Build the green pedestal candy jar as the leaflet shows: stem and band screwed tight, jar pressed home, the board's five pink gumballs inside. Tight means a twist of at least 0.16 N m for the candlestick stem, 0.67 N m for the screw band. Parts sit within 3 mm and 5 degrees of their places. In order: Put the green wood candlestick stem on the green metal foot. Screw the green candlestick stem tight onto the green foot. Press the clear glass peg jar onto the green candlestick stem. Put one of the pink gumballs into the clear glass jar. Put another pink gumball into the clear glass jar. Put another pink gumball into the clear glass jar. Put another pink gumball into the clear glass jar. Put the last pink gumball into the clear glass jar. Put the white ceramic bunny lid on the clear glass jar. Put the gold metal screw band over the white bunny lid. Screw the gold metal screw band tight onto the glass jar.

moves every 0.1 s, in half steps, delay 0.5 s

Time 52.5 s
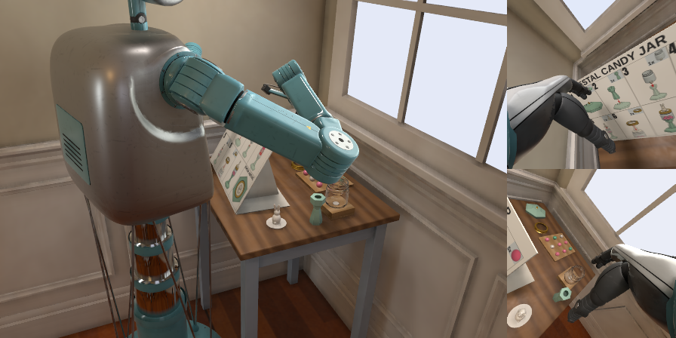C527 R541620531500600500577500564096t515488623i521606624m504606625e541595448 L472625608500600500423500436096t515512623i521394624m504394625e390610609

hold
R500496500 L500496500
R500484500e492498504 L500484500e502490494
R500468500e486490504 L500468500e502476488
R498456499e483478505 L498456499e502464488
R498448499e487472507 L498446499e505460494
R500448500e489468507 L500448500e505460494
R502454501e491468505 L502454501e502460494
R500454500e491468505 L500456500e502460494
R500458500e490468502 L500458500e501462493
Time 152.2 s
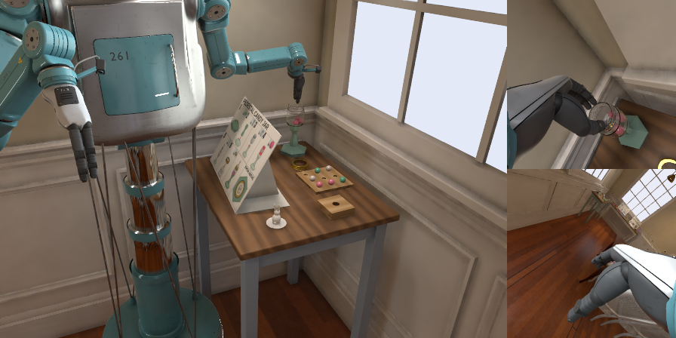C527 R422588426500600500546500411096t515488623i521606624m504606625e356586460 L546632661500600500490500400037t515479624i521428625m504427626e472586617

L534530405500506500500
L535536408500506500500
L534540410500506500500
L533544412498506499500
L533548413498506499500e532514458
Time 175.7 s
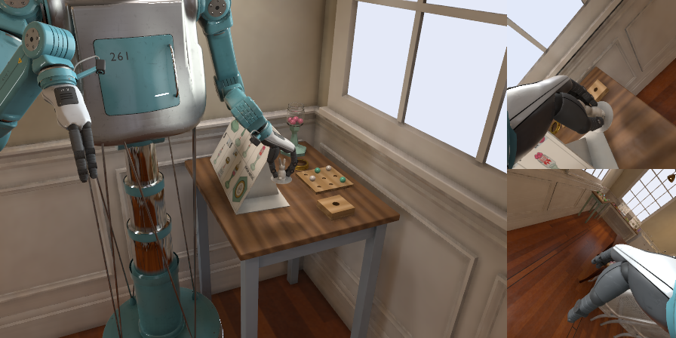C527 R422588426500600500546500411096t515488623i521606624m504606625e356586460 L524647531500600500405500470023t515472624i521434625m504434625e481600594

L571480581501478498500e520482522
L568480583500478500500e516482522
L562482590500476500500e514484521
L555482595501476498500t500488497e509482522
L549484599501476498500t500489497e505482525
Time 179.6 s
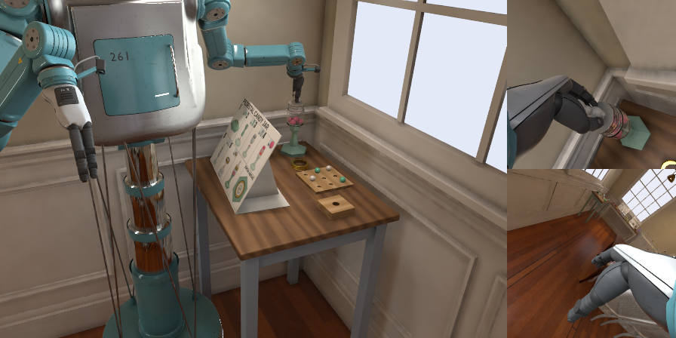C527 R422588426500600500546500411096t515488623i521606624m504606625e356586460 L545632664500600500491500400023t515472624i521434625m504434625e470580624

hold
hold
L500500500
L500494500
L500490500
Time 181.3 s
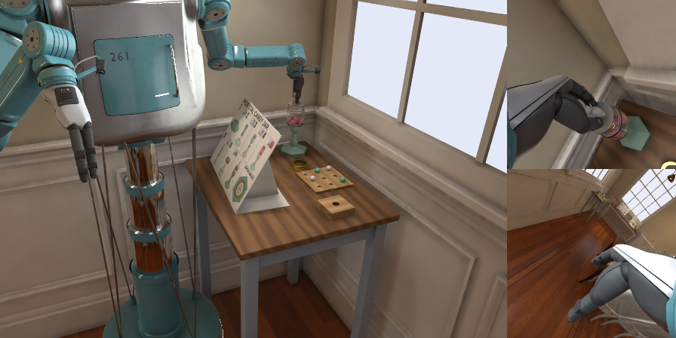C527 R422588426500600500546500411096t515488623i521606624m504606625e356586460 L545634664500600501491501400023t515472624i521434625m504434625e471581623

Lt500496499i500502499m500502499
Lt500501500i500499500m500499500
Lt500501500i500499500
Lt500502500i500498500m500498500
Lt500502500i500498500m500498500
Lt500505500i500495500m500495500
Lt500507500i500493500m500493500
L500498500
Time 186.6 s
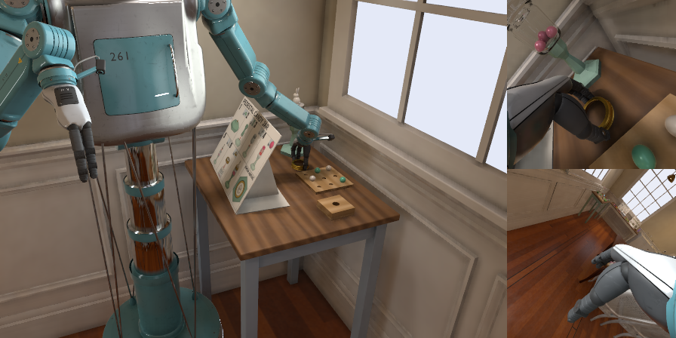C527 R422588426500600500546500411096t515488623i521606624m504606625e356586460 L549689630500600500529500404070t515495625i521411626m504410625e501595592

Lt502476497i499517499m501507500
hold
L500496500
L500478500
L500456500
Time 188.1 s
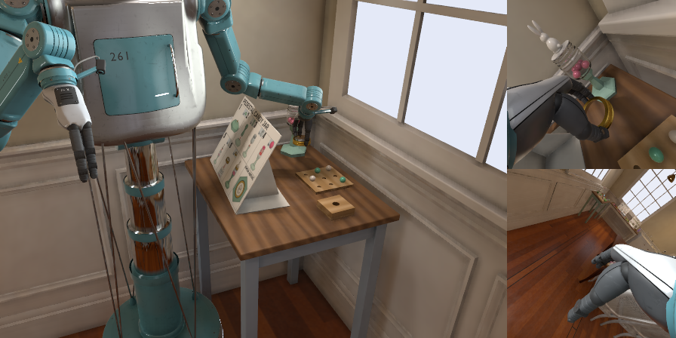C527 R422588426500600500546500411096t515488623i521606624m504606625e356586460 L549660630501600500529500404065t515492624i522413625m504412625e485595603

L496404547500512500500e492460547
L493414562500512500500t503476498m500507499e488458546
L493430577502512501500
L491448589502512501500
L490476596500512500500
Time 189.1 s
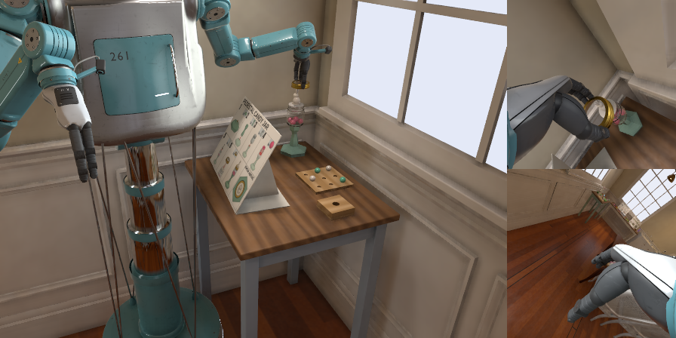C527 R422588426500600500546500411096t515488623i521606624m504606625e356586460 L547613651500600500509500400065t516493625i521413625m504413625e477578625

L500566500
L500542500
L498520499
hold
hold
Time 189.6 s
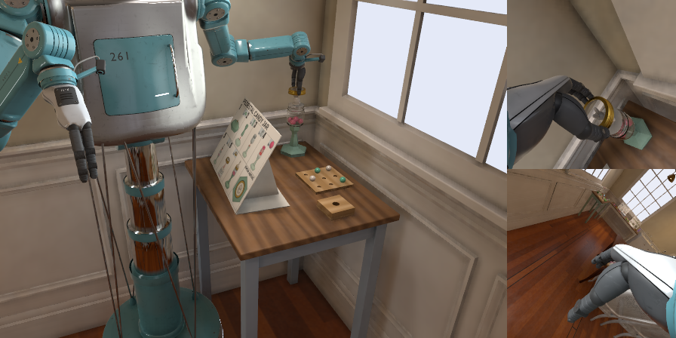C527 R422588426500600500546500411096t515488623i521606624m504606625e356586460 L545626664500600500503500400065t516493625i521413625m504413625e474578625

L502500501500502500500
Lt500476497
hold
hold
L501502498
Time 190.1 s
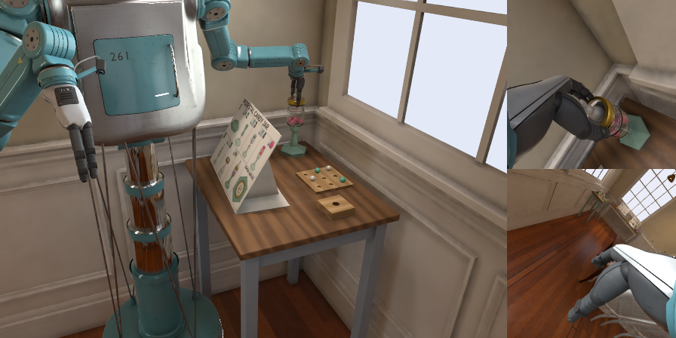C527 R422588426500600500546500411096t515488623i521606624m504606625e356586460 L545634664500600500503500400065t516493625i521413625m504413625e474581623

L501506498
L501508498501500498500
L500510500
L500512500
L500510500
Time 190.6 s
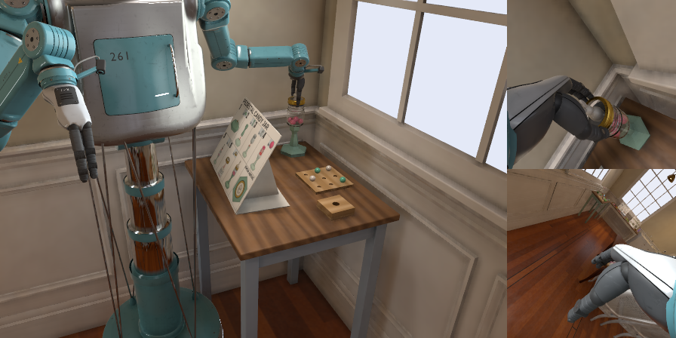C527 R422588426500600500546500411096t515488623i521606624m504606625e356586460 L545634664500600500502500400065t515492625i521413625m504413625e474581623

L500506500
hold
hold
hold
L500504500t502478498i499516499m500506499
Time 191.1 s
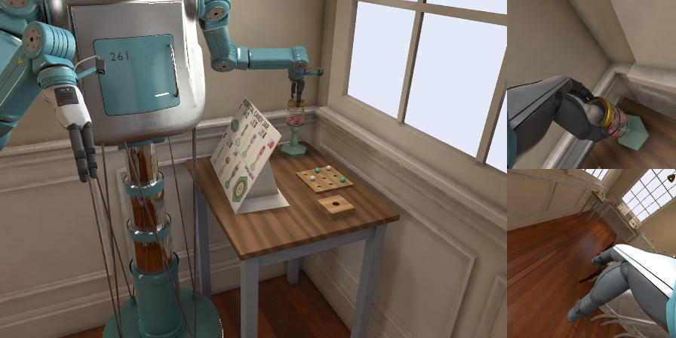C527 R422588426500600500546500411096t515488623i521606624m504606625e356586460 L545636664501600500502500400065t515492624i521413625m504413625e474582622

L500508500500504500500t502480498i499515499m500505499
L501508498500532500500t502481499i499514500
L501504498500564500500t502482499
L499504497500578500500
L499504497500582500500t501482499
L499504497497582501500
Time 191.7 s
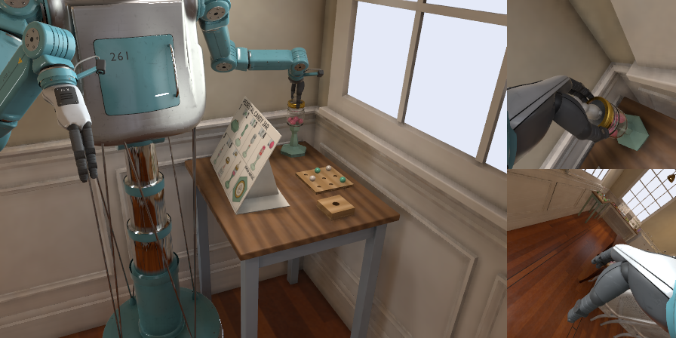C527 R422588426500600500546500411096t515488623i521606624m504606625e356586460 L545637664501600500502500400065t515492624i521413625m504412625e474582622

L499504497497576501500t500486500i500511500m501504500e467470517
L499504497500550500500t500495500i500504500m500501500
L499504497501522498500t500501500i500499500m500499500
Lt501501500i500498500m500499500
L501504498498494499500t501502500i500498500m500498500
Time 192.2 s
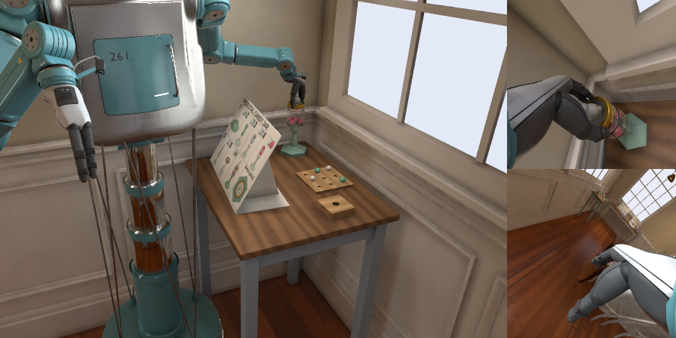C527 R422588426500600500546500411096t515488623i521606624m504606625e356586460 L545638664500600500445500416065t515492625i521413626m503412625e462576626

L503502499497454501500t501502500i500498500m500498500
L502500501499412502500t500507500i500495500m500495500
L502498501502392501500t500506500m501496500
L503496504503386499500t500504500
L502496505502386501500t500501500i501500500
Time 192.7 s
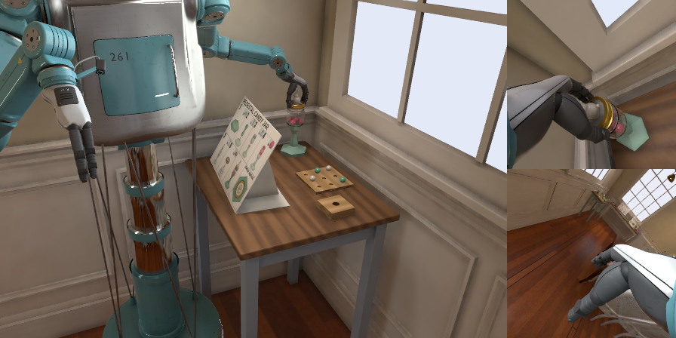C527 R422588426500600500546500411096t515488623i521606624m504606625e356586460 L545638664500600500423500436069t515494625i521410626m503411625e458572629

L500498504502386501500i500501500
L501498503502386501500
L500496500501394503500t500498500i500502500m500503501
L500496500501432503500t500492500i500504500m500506501
L498498499501472503500t500491500i500504500
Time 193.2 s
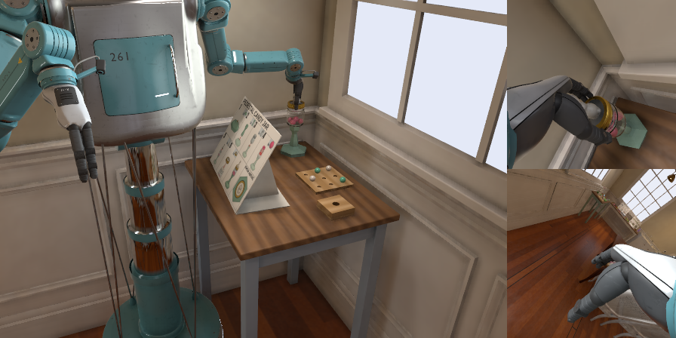C527 R422588426500600500546500411096t515488623i521606624m504606625e356586460 L545638664501600499496499400080t516500625i521405626m504406625e470584620

L497500501502492501500t500496500i500504500m500505500
L500500500500506500500t500497500i500504500m500500499
L501500498500546500500t500502500i500504500e449512512
L501500498500588500500t500494500i500503500m500502500
L498500499500608500500t500487499i500507500m500505500
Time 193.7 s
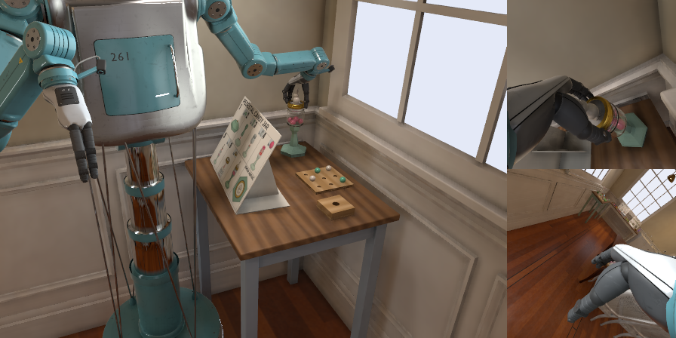C527 R422588426500600500546500411096t515488623i521606624m504606625e356586460 L545638665500600500570500429073t516496625i521409626m504409626e498584612

L499500497500612500500t500480499i500511500m500507500
L499500497500612500500t500482499e390476536
L501502498500612500500t500481498i500514499m500509499
L498502499498612499500i500514500
L498500499498606499500t500486499i500510500m501507499
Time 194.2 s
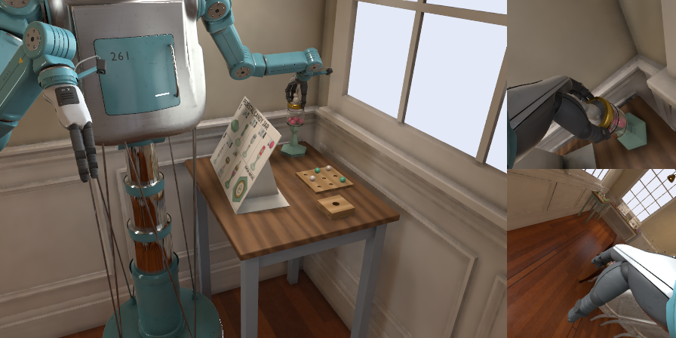C527 R422588426500600500546500411096t515488623i521606624m504606625e356586460 L545638665500600500535500406068t516494625i521411625m504411625e488586614

L500500500499568497500t500495500i500503500m500502500
L500500500499526497500t500501500i500499500m500499500
L500498500498506499500t500501500i500498500m500498500
L502500501498494499500t500502500i500498500m500497500
L503500499500454500500t500502500i500498500m500497500
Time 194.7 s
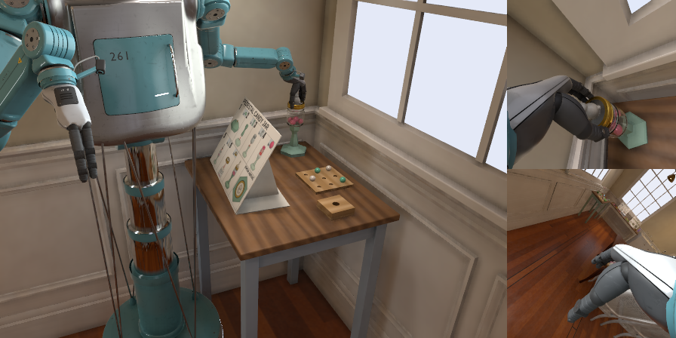C527 R422588426500600500546500411096t515488623i521606624m504606625e356586460 L545638664499600501438500422065t516492624i521412625m503411625e462579624

L502500501500412500500t500506500i500495500m500495500
L504498502500390500500i500497500m500498500e568558458
L503500504500386500500t499505500m501499500
L502500505502386501500
L500500504502386501500
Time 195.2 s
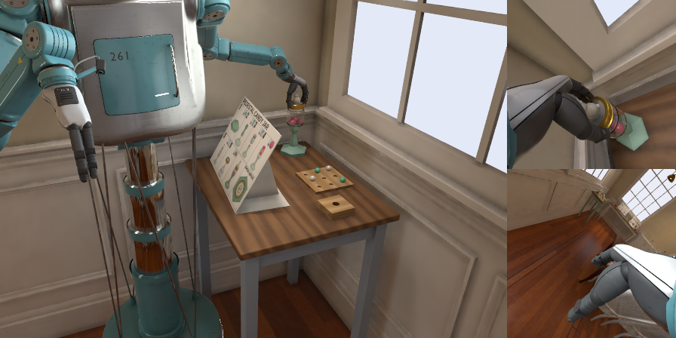C527 R422588426500600500546500411096t515488623i521606624m504606625e356586460 L545638664500600500427500432070t516494624i521409625m503409625e458573628

L501498503502386501500
L500498500501392503500t500498500i500503500m500503500
L499498497501430503500t500496500i500506500m500505500
L498498499501472503500t500496500m500505500
L497500501502492501500t500496500i500501500m500505500
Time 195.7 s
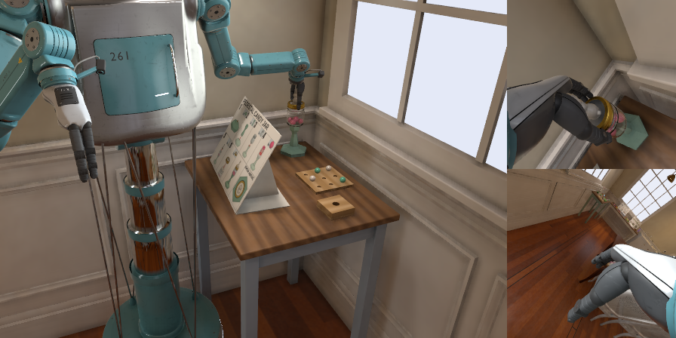C527 R422588426500600500546500411096t515488623i521606624m504606625e356586460 L545638665501600499516499401080t515500625i521406625m504406625e476586617

L500500500502506501500t500496500m500505500
L501500498500546500500t500496500e446514513
L501500498500588500500t500496500m499500500
L499500497500608500500t500496500i500505500m500502500
L499500497500612500500t500489500i500509501m501505500
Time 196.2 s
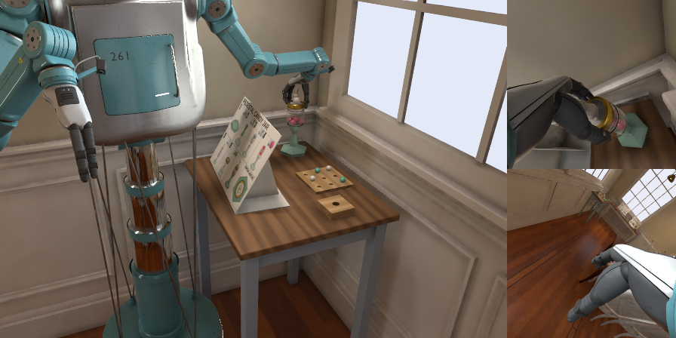C527 R422588426500600500546500411096t515488623i521606624m504606625e356586460 L545638665500600500571500429073t515498625i521410625m504410625e499584612

L499502497500612500500t500483499i500514500m501508499e392476537
L499502497498612499500t499483499i500512500
L498502499498612499500t499482499i500513500m500509499
L498502499498604499500t500486499i500509499m500507499
L498502499498566499500t500495500i500503500m500502500
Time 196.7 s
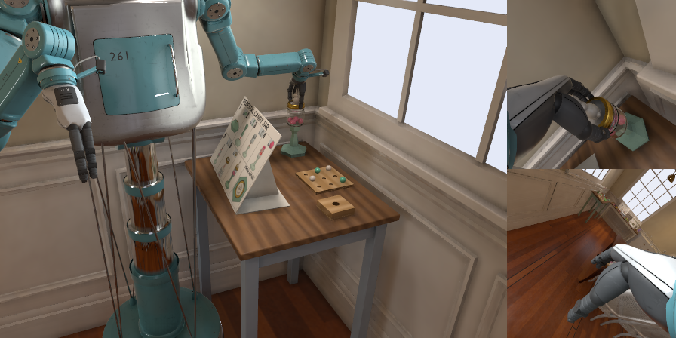C527 R422588426500600500546500411096t515488623i521606624m504606625e356586460 L545638664500600500515500401067t516493624i521411625m503411625e482587615

L500500500498526499500t501501500i500499500m500499500
L500500500498506499500t500501500i500499500m500498500
L500500500498494499500t500502500i500498500m500498500
L502502501500454500500t500502500i500498500m501498500
L502502501500412500500t500506500i500495500m501495500
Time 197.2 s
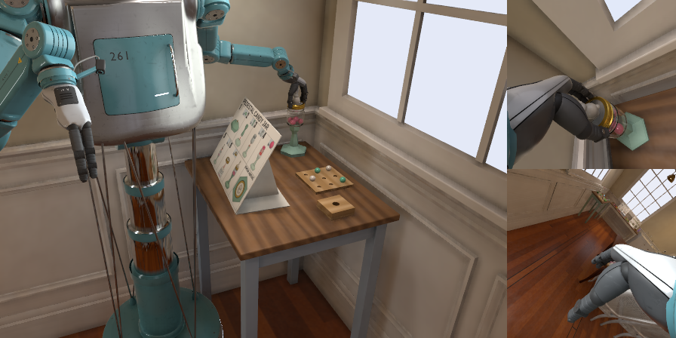C527 R422588426500600500546500411096t515488623i521606624m504606625e356586460 L545638664500600501427500432065t516492625i521413625m503412625e459576626

L504500502500390500500i500494500
L503498504502386501500t499504500i500496500e589546462
L502498505502386501500t499502500i499500500m500499500
L500498504502386501500i500502500m500501500
L501500503502386501500m500501500
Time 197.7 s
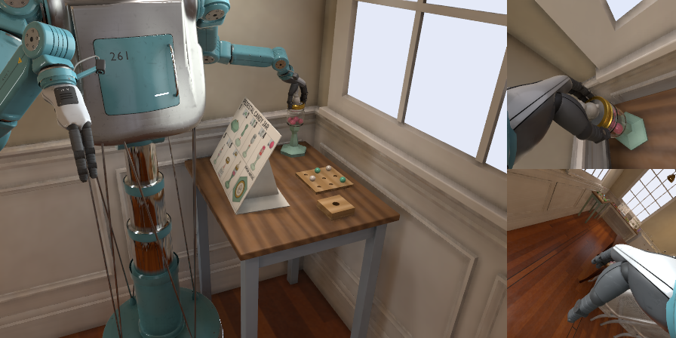C527 R422588426500600500546500411096t515488623i521606624m504606625e356586460 L545639664500600500439500421071t516495625i521409625m504409625e459576626

L500500500502392501500t500498500i500502500m500503500
L498498499501430503500t500496500i500505500m500505500
L498498499501472503500i500505500m500505500
Lt500496500i500505500m500505500
L500500500500498500500t500496500i500505500m500505500
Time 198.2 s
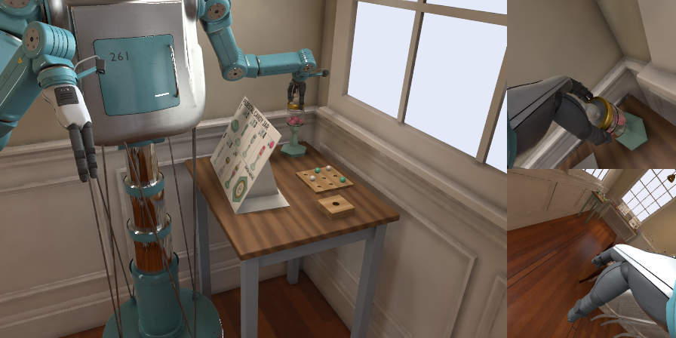C527 R422588426500600500546500411096t515488623i521606624m504606625e356586460 L545638665501600499536499407079t515500625i521406625m504406625e482587615

Lt500496500
Lt500501500i500501500m499500500
Lt500494500i500505500m500502500
Lt501487500i500509500m500505499
L501500498500508500500t501481499i500513500m500507499
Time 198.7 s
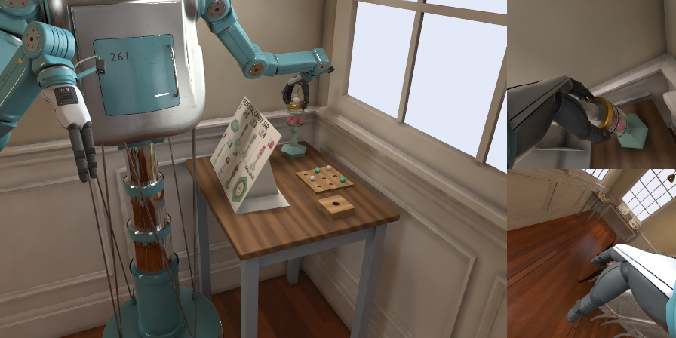C527 R422588426500600500546500411096t515488623i521606624m504606625e356586460 L545638665500600500571500430070t516496625i521411625m504411625e499584612

L501500498500546500500e447514511
L503500499500588500500t500482498i499515499m500508499
L501500498500608500500
L501500498500612500500t501482499
L501500498500612500500m501508499e390478536
L499500497498612499500t500483499i500513499
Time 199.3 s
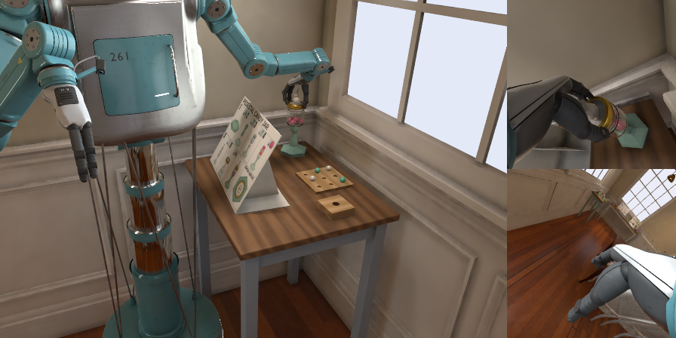C527 R422588426500600500546500411096t515488623i521606624m504606625e356586460 L545638665500600500570500428066t516493625i521413625m504413625e499584612

L499502497498612499500
L499502497498604499500t500487500i500509500m501505500
L499500497499568497500t500496500i500503500m500502500
L498500499499526497500t501501500i500499500m500499500
Lt500501500i500499500m500499500
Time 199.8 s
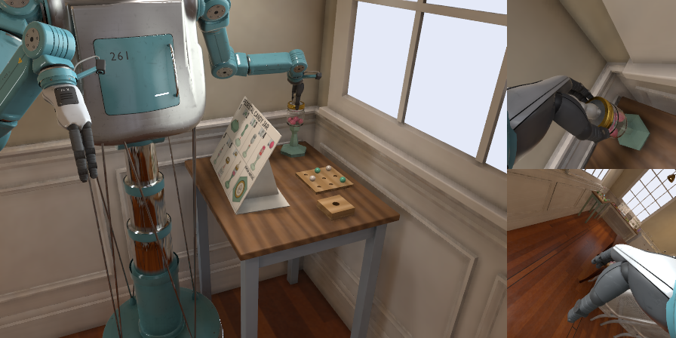C527 R422588426500600500546500411096t515488623i521606624m504606625e356586460 L545639664499600501484500401065t515493624i520413625m503413625e471585619

L501500498500494500500t500502500i500499500m500498500
L503500499499454502500t500503500i500498500m500498500
L502500501497412501500t500505500i500495500m500495500e543556464
L501500503500390500500t500505500i500495500m501494500
L500500504502386501500i500497500m501496500
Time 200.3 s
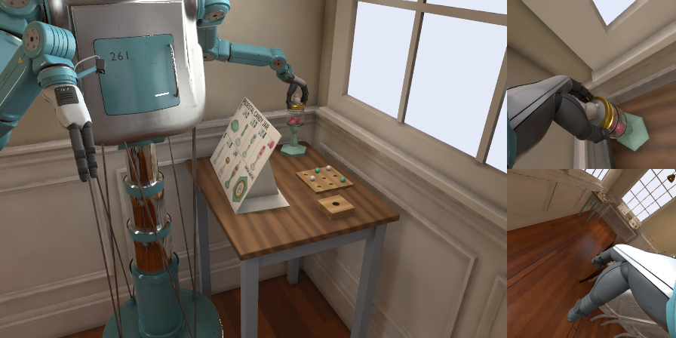C527 R422588426500600500546500411096t515488623i521606624m504606625e356586460 L545639664500600501423500436066t515494624i521413625m503413625e458574627

L502500505502384501500m501499500
L501500503502384501500m500501500
L499500502502386501500e622494472
L499498502501394503500t500497500i500504500m500503500
L497498501501430503500t500495500i500506500m500505500
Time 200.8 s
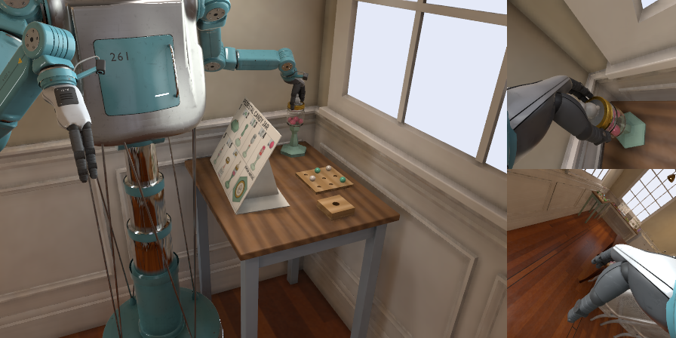C527 R422588426500600500546500411096t515488623i521606624m504606625e356586460 L545639664500600499465499406077t515499624i521407625m503407625e466583621

L498500499501470503500t500495500i500506500m500505500
Lt500495500i500501500m500505500
Lt500495500m500505500
Lt500499500i500502500m500501500
Lt500495501i500506501m500501500
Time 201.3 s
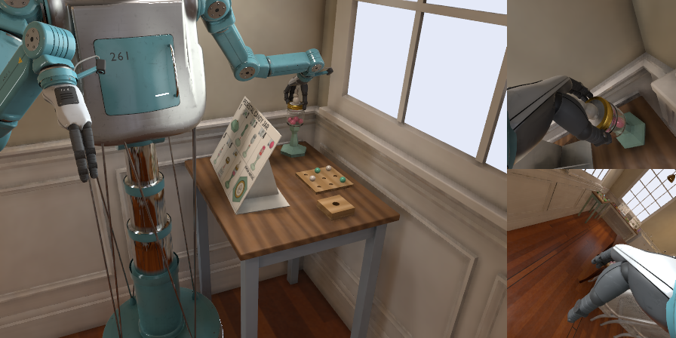C527 R422588426500600500546500411096t515488623i521606624m504606625e356586460 L545639665501600499561499421079t515500624i521407625m504406625e495585612

Lt500488500i500511500m500504499
Lt501481499i500514500m500507499
L501500498500504500500t501478498i500516499m500508499
L501506498500532500500t502465494i499524498m500512499
L501512498500562500500t502461492i499527497m500514498
L499516497500578500500t502460491i499530496m501516498
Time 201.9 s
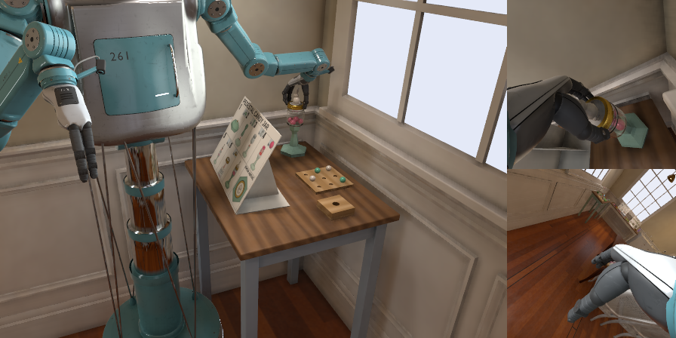C527 R422588426500600500546500411096t515488623i521606624m504606625e356586460 L545639665500600500571500430069t515494624i521411625m504411625e499584612

L498518499500578500500t502460490m501517497
L498518499499560502500
L496518498499540502500
L496520498499530502500
L494520499497528501500
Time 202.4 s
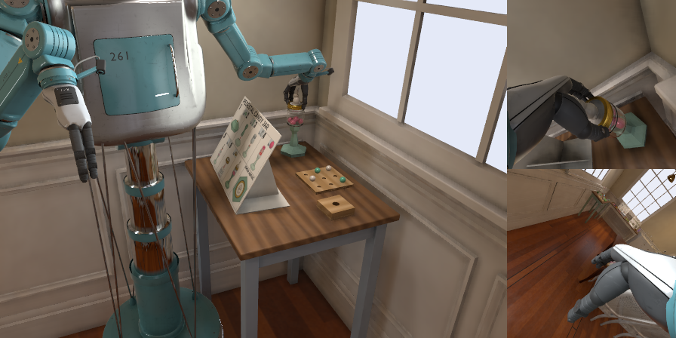C527 R422588426500600500546500411096t515488623i521606624m504606625e356586460 L545639665500600500553500415064t516491625i521412625m503412625e492586612

L494520499497528501500m501515498
L492522498499526502500
L492522498499526502500
L491522500499528502500
L491522500499528502500
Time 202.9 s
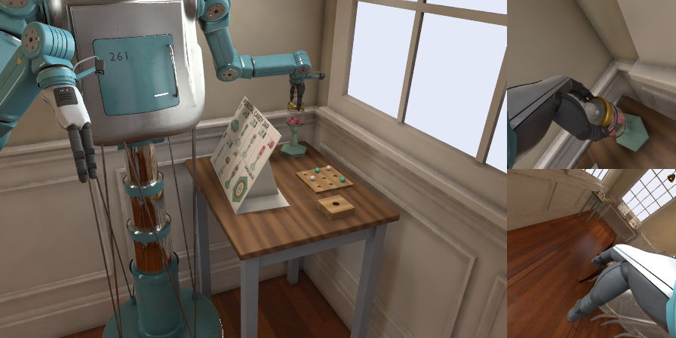C527 R422588426500600500546500411096t515488623i521606624m504606625e356586460 L545640664500600501507501400064t516491624i521413625m504413625e477588615

L489522499498526504500
L488522501498526504500
L488522501499528502500
L487522500499528502500
L486522502498526504500
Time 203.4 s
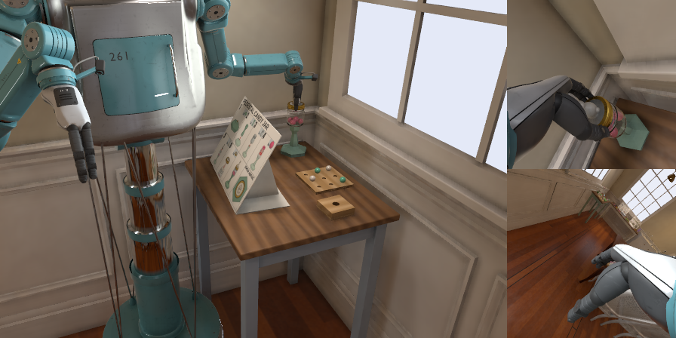C527 R422588426500600500546500411096t515488623i521606624m504606625e356586460 L545640664501600501484501401064t517491624i521413625m504413625e470586617

L486522502498526504500
L485524504498526504500
L483524503498526504500
L483524503498526504500
L482524504500526504500
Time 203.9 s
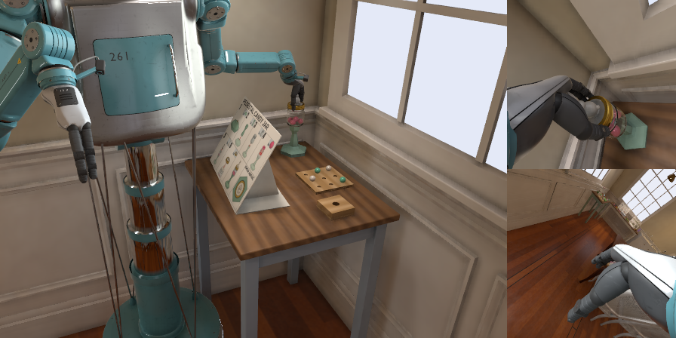C527 R422588426500600500546500411096t515488623i521606624m504606625e356586460 L545640664502600501457502410063t518491624i522413625m504413625e463583620

L482524504500526504500
L481524506498526504500
L481524506498526504500
L484524505500516504500t498460491
hold
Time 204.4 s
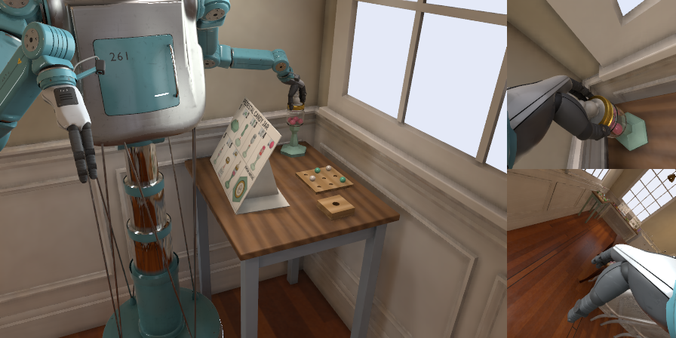C527 R422588426500600500546500411096t515488623i521606624m504606625e356586460 L544640664502600500438501422063t519491624i522412625m504412625e459579624

hold
hold
L485522504t496470495i499524498m501511499
L485520504t498490500i500508500m500504500
Lt500501500i500499500m500499500
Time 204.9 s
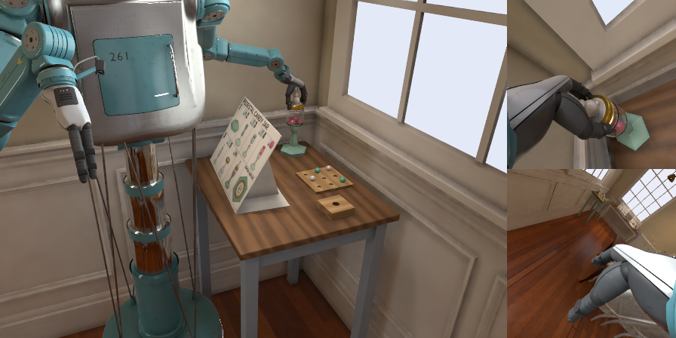C527 R422588426500600500546500411096t515488623i521606624m504606625e356586460 L544640665502600500421502439063t524490624i521412625m503413625e457573627

Li500499500m500499500
Lt499502500i499500500m500499500
Lt499502500i499500500m500499500
Lt498507500i499496501m500495500
Lt495512500i500491500m501489500
Lt493509500i500491500m501491500
Lt493505500i500497500m501497500
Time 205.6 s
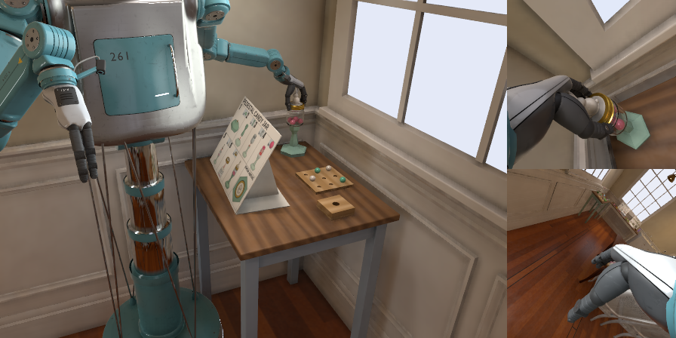C527 R422588426500600500546500411096t515488623i521606624m504606625e356586460 L543641665501600501421501439067t525491624i522408625m503411625e457573627

Lt495500500i500503500m500503500
Li500506500m500504500
Lt498498500i500501500m500501500
L496508498t499500500i500502500m500501500
L502502496
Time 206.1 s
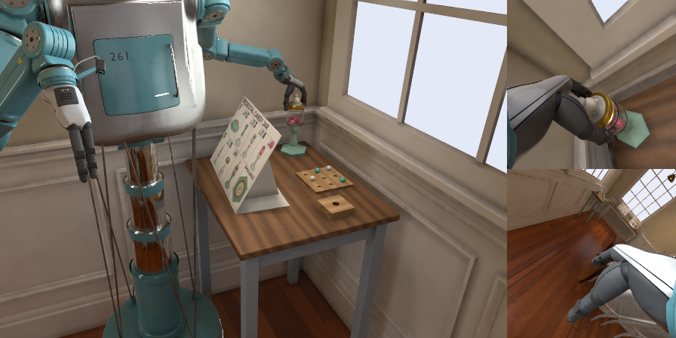C527 R422588426500600500546500411096t515488623i521606624m504606625e356586460 L543641665500600501420501439086t520501624i521399625m504401625e457573628

L506498496t500501500
L509494496500492500500t500499500i500501500m500501500
L508496497500456500500t500499500
L504498500501416498500
L504498502501394498500
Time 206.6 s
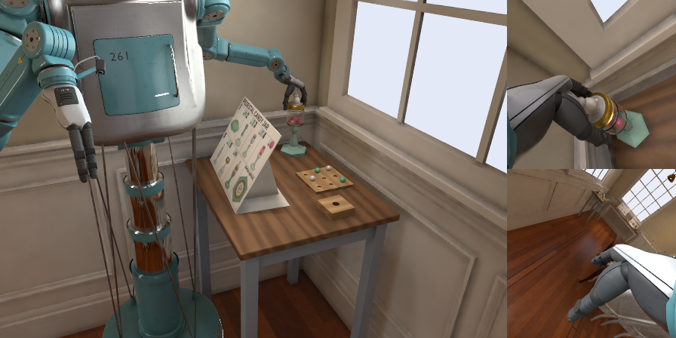C527 R422588426500600500546500411096t515488623i521606624m504606625e356586460 L543640665500600500421500439083t515501624i521403625m504404625e457573628

L503498504503388499500
L503500504502388501500
L501500503502396501500e602516471
L500500500502432501500
hold
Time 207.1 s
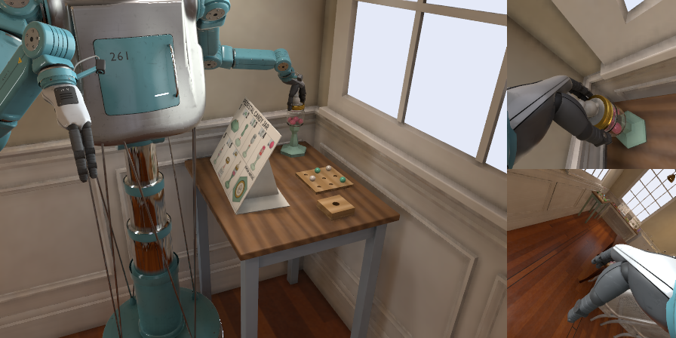C527 R422588426500600500546500411096t515488623i521606624m504606625e356586460 L544640664500600499451499413081t515501624i521405625m504405625e461580623

hold
hold
hold
hold
L502498501t500496500i500505500m500505500
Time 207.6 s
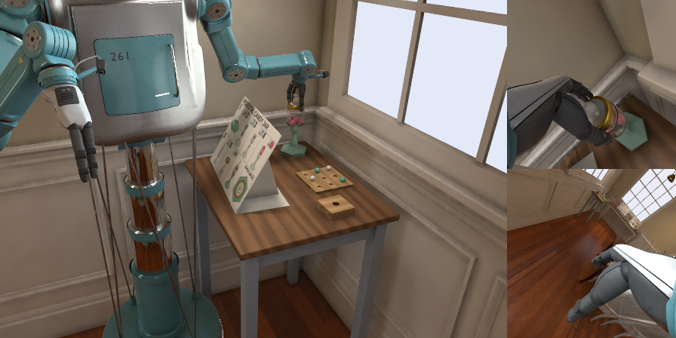C527 R422588426500600500546500411096t515488623i521606624m504606625e356586460 L545640664501600500530500405081t515501624i521405625m504405625e483588614

L502496501499500502500t500493500i500507500m500508500
Lt500488500i500511500m500512500
Lt500488500i500511500m500512500
L500500500t500493500i500503500m500501500
Lt501477499i500512500m500505500
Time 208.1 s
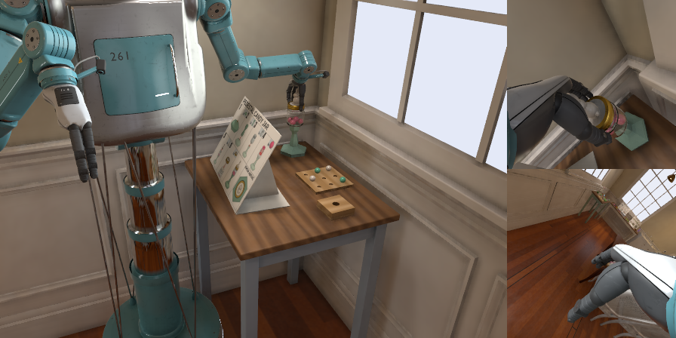C527 R422588426500600500546500411096t515488623i521606624m504606625e356586460 L545640664500600500530500405081t515501624i521405625m504405625e483588614

Lt502462494i499522498m500510498
Lt503459492i499526497m500513498
Lt503458490i499528496m501516497
Lm501516497
hold
hold
